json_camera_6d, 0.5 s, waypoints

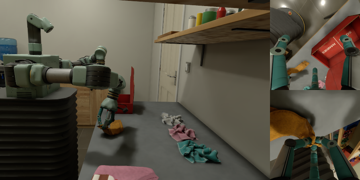R -168 188 964, -30 95 -9, -61 -27 -74, 5, tips 0 -15 143, 9 1 147, -8 0 146. L -257 -41 1376, -4 98 20, 18 -19 97, 142, tips 0 82 147, 71 -41 147, -71 -41 147. Base. Camera 443, 4 -98 -20
{"right": {"position": [-0.168, 0.188, 0.964], "rotation": [0.730, 0.169, -0.662, -0.611, -0.270, -0.744], "gripper": 0.005, "thumb": [0.000, -0.015, 0.143], "index": [0.009, 0.001, 0.147], "middle": [-0.008, 0.000, 0.146]}, "left": {"position": [-0.257, -0.041, 1.376], "rotation": [-0.983, -0.078, 0.168, 0.180, -0.188, 0.965], "gripper": 0.142, "thumb": [0.000, 0.082, 0.147], "index": [0.071, -0.041, 0.147], "middle": [-0.071, -0.041, 0.147]}, "base": [0.000, 0.000, 0.000]}

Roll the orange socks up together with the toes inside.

{"right": {"position": [-0.151, 0.188, 0.983], "rotation": [0.730, 0.165, -0.664, -0.491, -0.550, -0.676], "gripper": 0.018, "thumb": [0.000, -0.002, 0.135], "index": [-0.021, -0.012, 0.123], "middle": [0.021, -0.013, 0.124]}, "left": {"position": [-0.257, -0.041, 1.376], "rotation": [-0.983, -0.078, 0.168, 0.180, -0.188, 0.966], "gripper": 0.142, "thumb": [0.000, 0.082, 0.147], "index": [0.071, -0.041, 0.147], "middle": [-0.071, -0.041, 0.147]}, "base": [0.000, 0.000, 0.000]}
